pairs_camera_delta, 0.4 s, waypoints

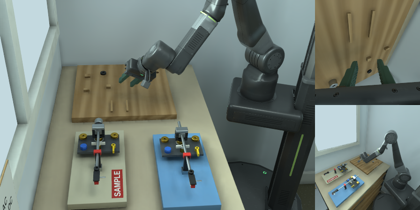R -118 -90 1521, -57 38 72, -82 -27 -51, 40. Base. Camera 888, 4 -83 -55

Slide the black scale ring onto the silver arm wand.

position x=-75 y=-63 z=+118 rotation rx=+10.9 ry=+15.7 rz=-7.7 | base forward=+0 left=+0 turn_left=+0.0
